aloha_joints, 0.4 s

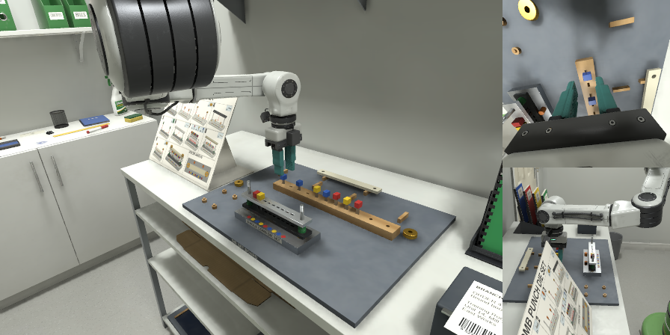R joints -77 76 96 91 -76 -85 75, 752 229 84, 0 0 -100, 100 -1 0, 34. Torso joints 485. Base. Camera 169 -333 443, 58 71 -40, 75 -66 -7
[-1.350, 1.320, 1.675, 1.586, -1.322, -1.476, 1.317, 0.36, 0.485, 0.000, 0.000, 0.000]

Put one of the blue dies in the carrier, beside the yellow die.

[-1.351, 1.315, 1.679, 1.584, -1.312, -1.468, 1.318, 0.36, 0.484, 0.000, 0.000, 0.000]
